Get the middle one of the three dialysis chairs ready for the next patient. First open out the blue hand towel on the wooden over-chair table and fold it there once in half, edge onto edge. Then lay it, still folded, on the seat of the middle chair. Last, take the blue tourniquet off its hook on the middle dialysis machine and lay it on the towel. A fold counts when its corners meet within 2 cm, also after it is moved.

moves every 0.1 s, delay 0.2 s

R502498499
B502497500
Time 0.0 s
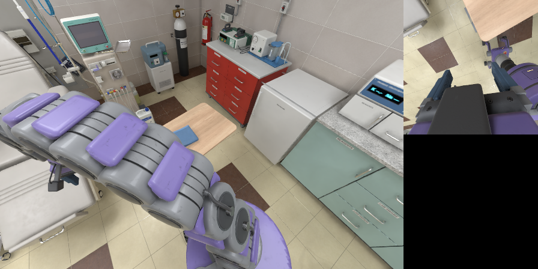C552 R402637308501600499593499537094e451545290 E478552

B507490500
B513480500
B520470500
B525461501
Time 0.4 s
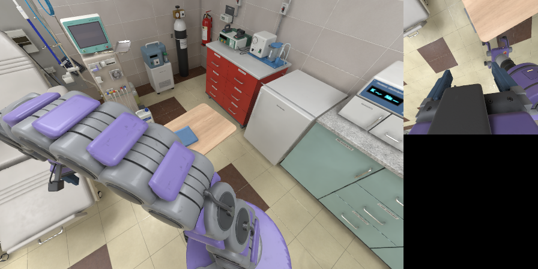C552 R403637309501600500593499537094e453544291 E478552

R506497502 B530455501
B533451501
B536448500
B536447500
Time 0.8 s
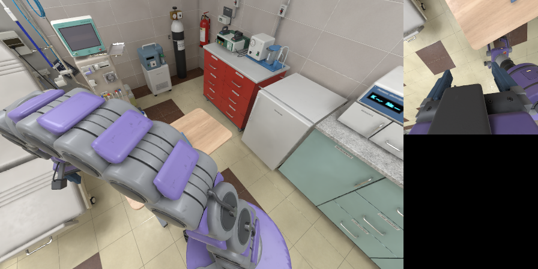C552 R404637309501600499593499537094e453543289 E478552

B535448501
B534450501
B531455500
B526461500
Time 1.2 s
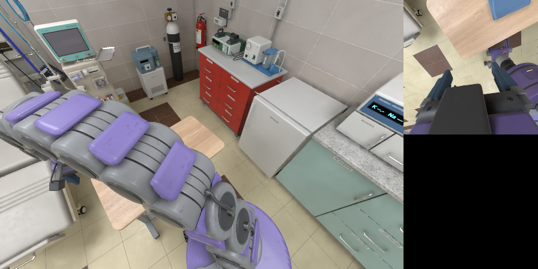C552 R402637308501600499593499537094e450544288 E478552

B521468500
B516477500
B509487500
hold
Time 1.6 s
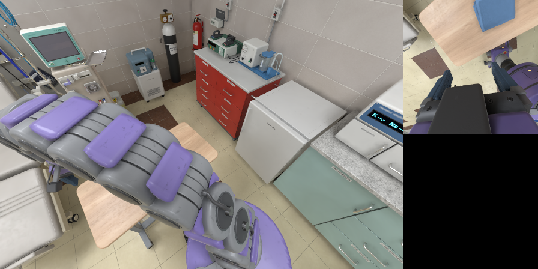C552 R400637307501600499593499537094e447545288 E478552

hold
hold
hold
hold
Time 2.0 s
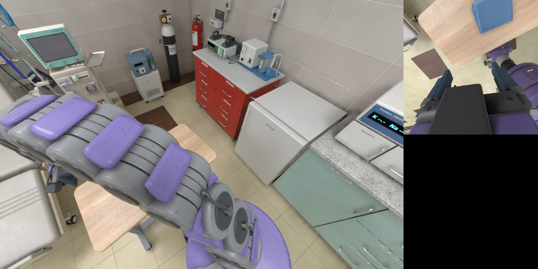C552 R400637307501600499593499537094e448545289 E478552

hold
hold
hold
hold
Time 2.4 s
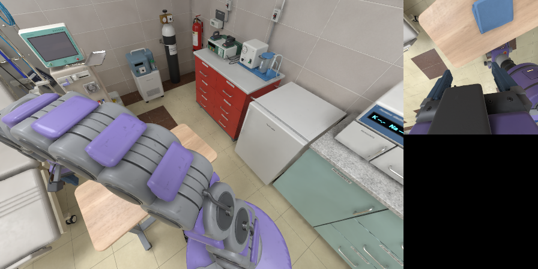C552 R402637308501600499593499537094e451545290 E478552

hold
R504517507500498501460
R507536515500496501460
R508544519499496501460
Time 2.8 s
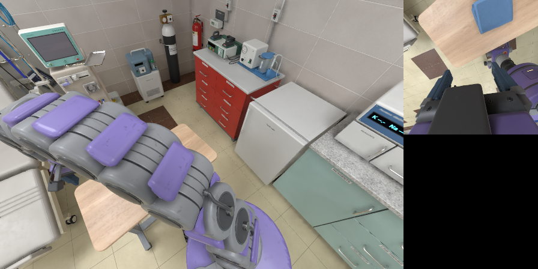C552 R402638308501600500593500538094e451545290 E478552

R508543518499496502460
R508542518500495502500
R509542517500495502500
R508542517500496502500
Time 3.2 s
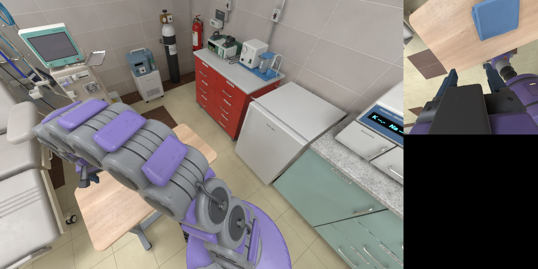C552 R405657316499600498590501543063e449554299 E478552

R507542518500496502500
R508542518500495502500
R508542518500495502500
R508542517500496502500
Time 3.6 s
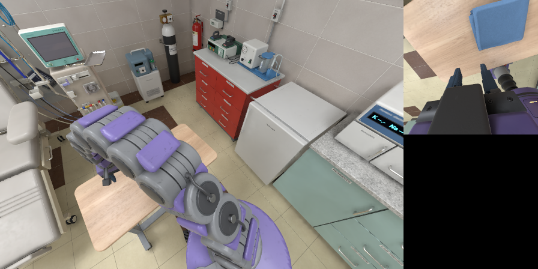C552 R408677324498600497587504549045e446566308 E478552

R507542518500496502500
R508542518500496502500
R508540516500496502500
R505522510
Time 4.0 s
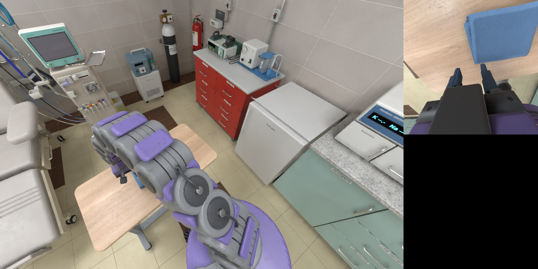C552 R411696332496600496583506555045e444581318 E478552

R503506503
hold
hold
hold
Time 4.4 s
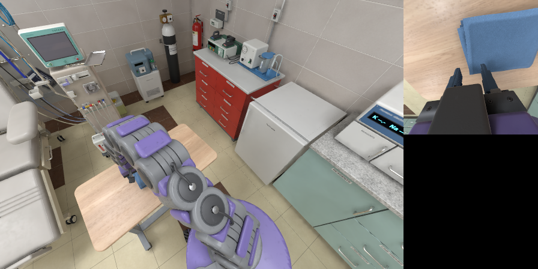C552 R412705335495600495582507557045e444590323 E478552

hold
R501497499
R502496499
hold
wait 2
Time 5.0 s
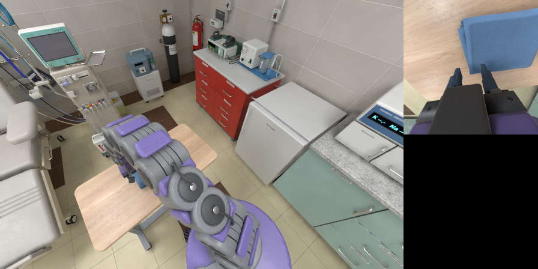C552 R413705335494600496582507557045e444590323 E478552

R500516497
R500532495500502500500
R500533496
R501523498
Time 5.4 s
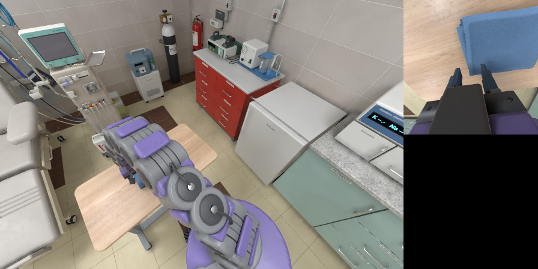C552 R412710335495600495582507557045e443592323 E478552

R502517498
R501514499501500501492
R502508500
R504502501500500500484
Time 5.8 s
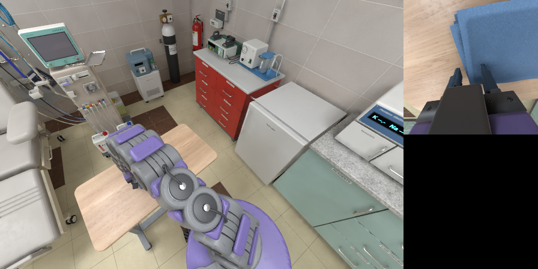C552 R412721334495600496583507556045e440602324 E478552

R505501502
R505502503500500501492
R505502502
R505501502500500501493
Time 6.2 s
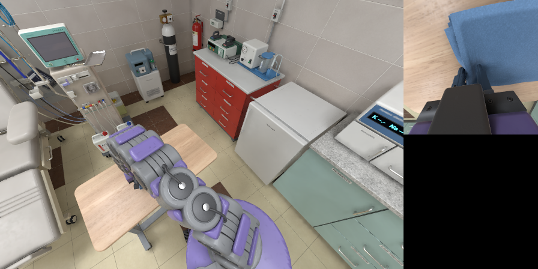C552 R413722335495600496583506556025e440604324 E478552

R505501503
R505501503499500500493
R505502502499500500493
R504502501
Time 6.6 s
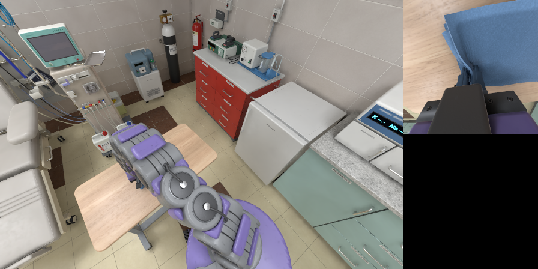C552 R415722336494600497583507556010e441604326 E478552

R503501501
hold
hold
hold
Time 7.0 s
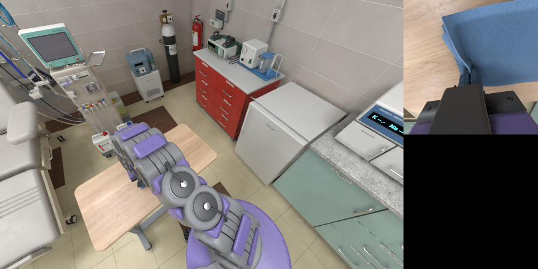C552 R416722337494600496583507556007e442604327 E478552

R504485501
R507470503
R506476503
R504491500
hold
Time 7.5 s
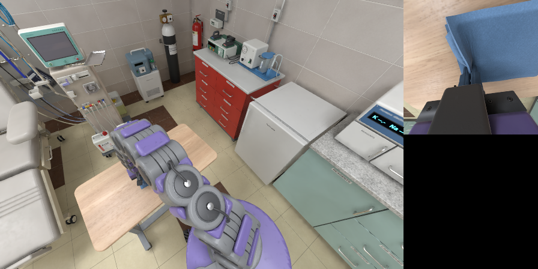C552 R417716337494600496582507556007e445598327 E478552

hold
hold
hold
R506477503499500501500
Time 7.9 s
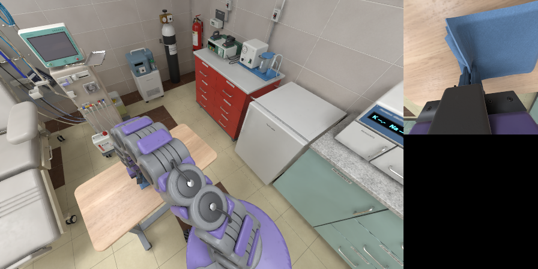C552 R418714338494600496583507556007e446596327 E478552

R512456506499500503500
R517448510498500504500
R521452513497500503500e537467513
R526457517497500502500e540472515
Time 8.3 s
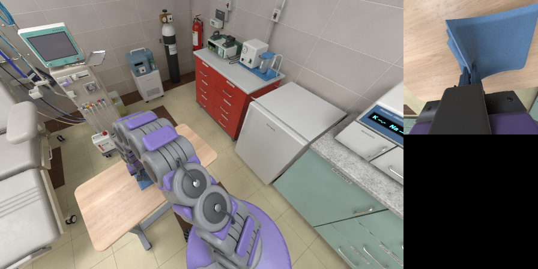C552 R420705339492600495582509556007e452588328 E478552

R530462519498500503500
R535468522498500503500
R538473524498500502500
R541478526498500502500
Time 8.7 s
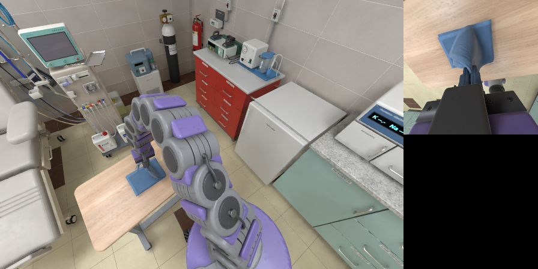C552 R430686346487599492582515556007e470574334 E478552

R542486526497500502500
R541497526497500502500
R540507526498500503500
R537518524499500503500
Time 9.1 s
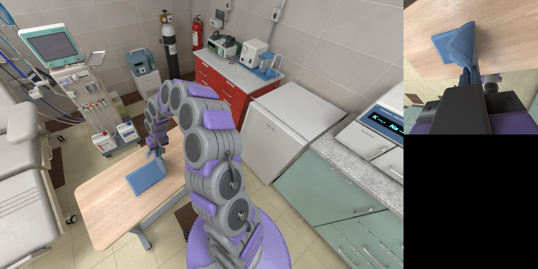C552 R446678357483598488581521555007e489570341 E478552

R535527522499500502500
R534531522498500502500
R533532522498500502500
R533534520499500502500
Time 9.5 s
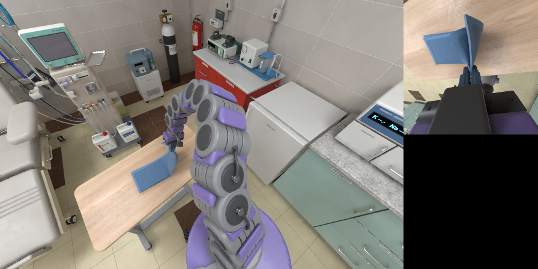C552 R462685367479597486580526554007e504578350 E478552

R532535519499500502500
R530535519499500502500e507534514
R530537520500500502500e504534517
R529537519499500502500e502536518
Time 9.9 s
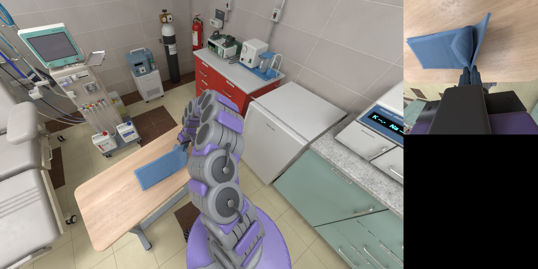C552 R476701376475595482579531554007e512593356 E478552

R527534518499501502500
R516520510
R505505504
hold
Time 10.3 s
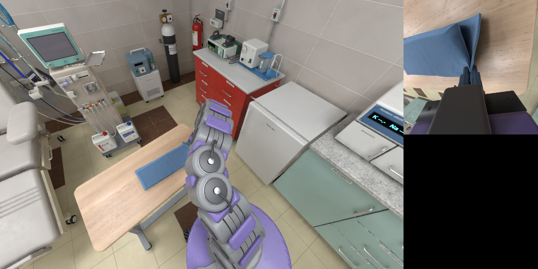C552 R489717384472594480578535552007e514609363 E478552

hold
hold
hold
R500499499
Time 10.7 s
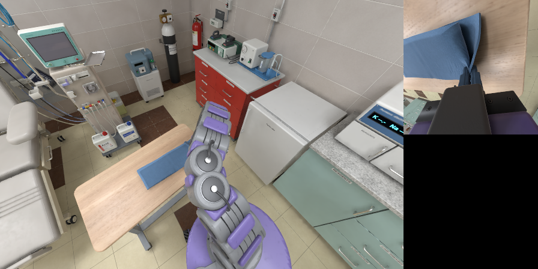C552 R490719386472594481578534552007e514610363 E478552

R500499498
R500499498
hold
hold
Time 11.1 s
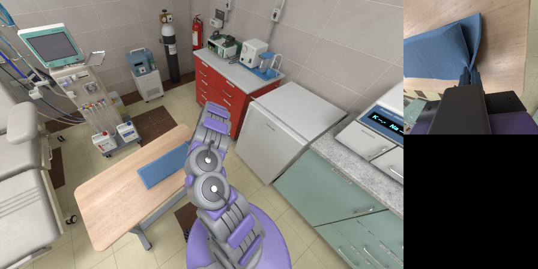C552 R490719385472594481578534552007e514610363 E478552

R500499499500500500519
hold
hold
hold
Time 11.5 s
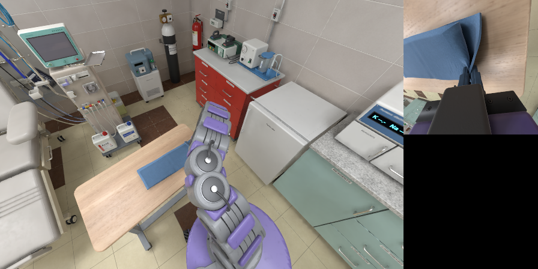C552 R490719385472594481578534552013e514610363 E478552

hold
hold
R500488500500500500516
R500471501
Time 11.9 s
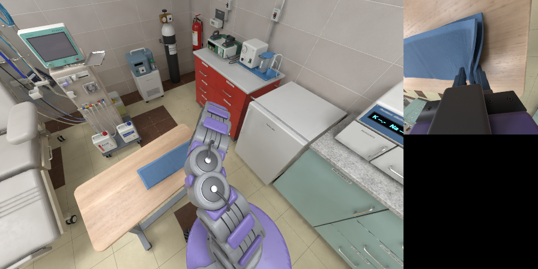C552 R490719385472594481578534552026e514610363 E478552

R497465501500503500500
R492473500500509499500
R487484500499514497500
R483493499499517497500
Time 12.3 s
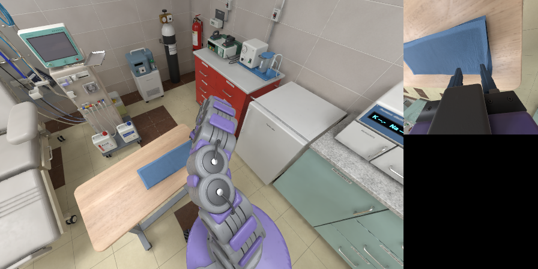C552 R488708386472594482580534550042e516603362 E478552

R480496499499518497500
R480497498499517497500
R480497499500517497500
R480497498499517497500
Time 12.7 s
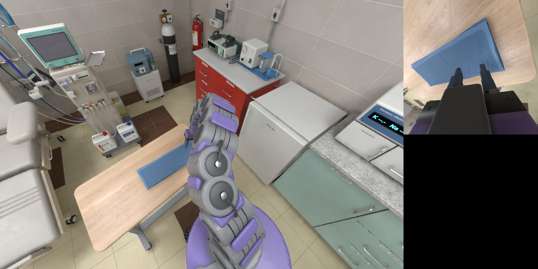C552 R481706386473595488592530527042e513598360 E478552

R480497498499517497500
R481498498499517497500
R481498498499517497500
R481497498500518497500
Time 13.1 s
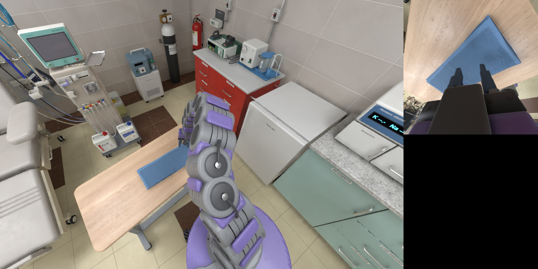C552 R472705386476597494597525502042e506596359 E478552

R480497499500518497500
R481497498499517497500
R481497497499517497500
R481497498499517497500
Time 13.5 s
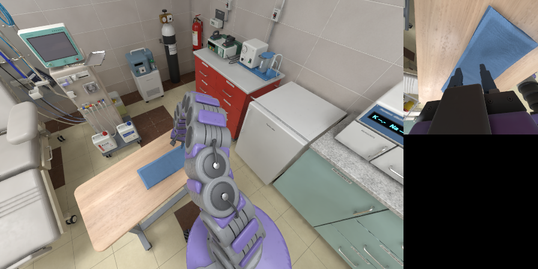C552 R463705386480598499595519476042e497593358 E478552

R481497498499517497500
R481497498500517497500
R482497498500517497500
R482497498499518497500
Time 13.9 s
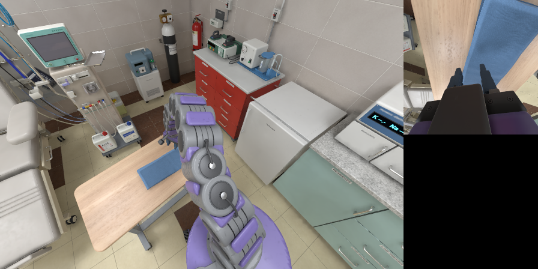C552 R455704385485599502587514452042e486592356 E478552

R481496499499517497500
R481496499500517497500
R482497498500517497500
R482498498499517497500
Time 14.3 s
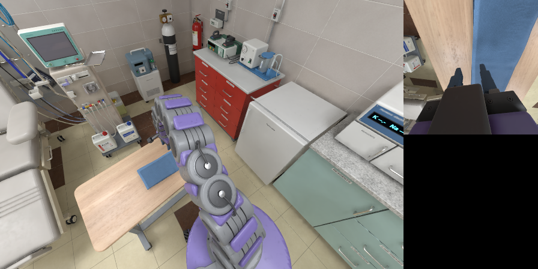C552 R446703385492600504572509431042e474592353 E478552

R486498498499514498500
hold
hold
hold
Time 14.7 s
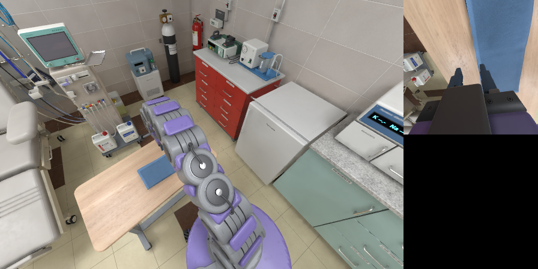C552 R439703384497600504555505417042e465593350 E478552

R501498500
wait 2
R502498501
R503498501
hold
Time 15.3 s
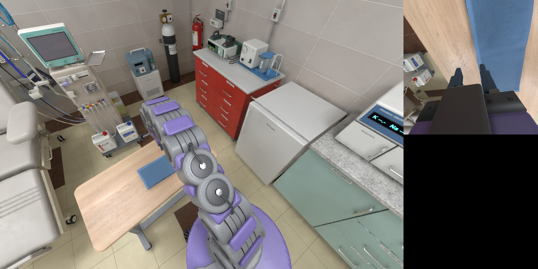C552 R439703384497600504555505417042e465593350 E478552

hold
hold
R508518494500497500500
R514536489500495500500
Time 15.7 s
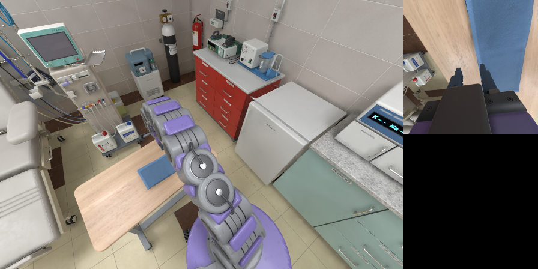C552 R440703385497600504555505417042e465593351 E478552

R513537490500496500500
R508528494500497500500
R505522495
R501518499
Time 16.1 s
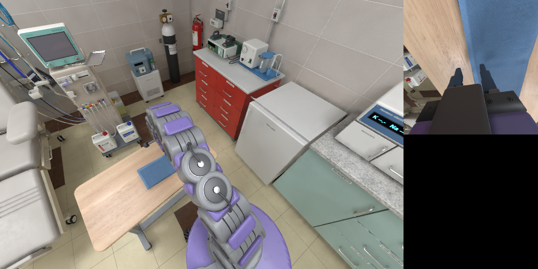C552 R444716382497600504560505420042e465601352 E478552

R489509505501499500500
R478501510501498500500
R472500512
R472501512500498501500
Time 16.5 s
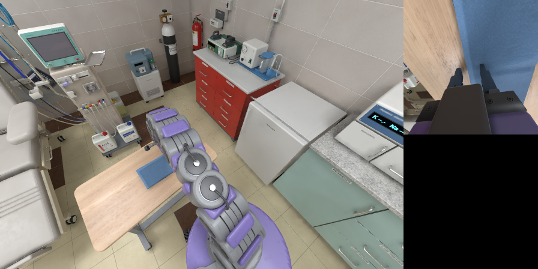C552 R441723383497600504561505421042e463608353 E478552

R472499513501497501500
R472500512
R472500513500498500500
R474499512500498501492
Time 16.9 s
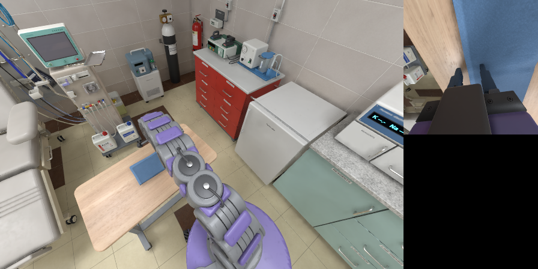C552 R429723389497600504564505423042e455614353 E478552

R485500505
R497499499501499501486
R503500496
R505500497501500501493
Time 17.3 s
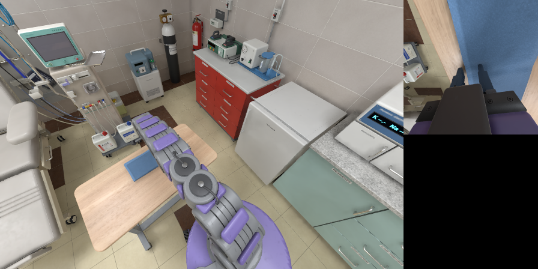C552 R420723392497600503565504424030e450621353 E478552

R504500497
R504500496500500500492e496502495
R505500495
R505500495500500500495
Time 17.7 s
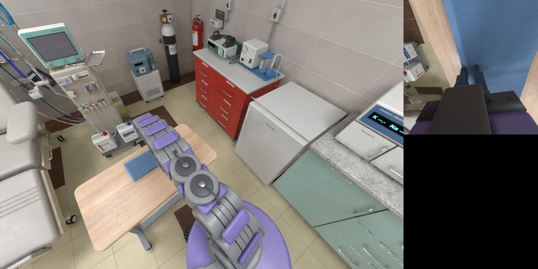C552 R421723391496600504566506425015e451619352 E478552

R505500496500500500495
R504500497
R503500498
hold
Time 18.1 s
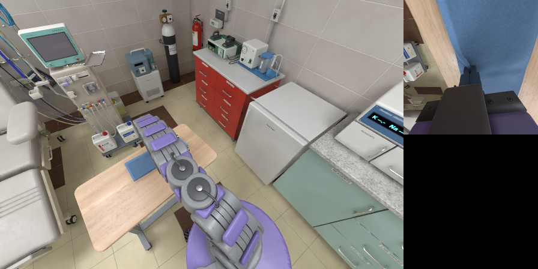C552 R423723389496600504566506425005e451619351 E478552

R502500499500501500490
hold
hold
hold
hold
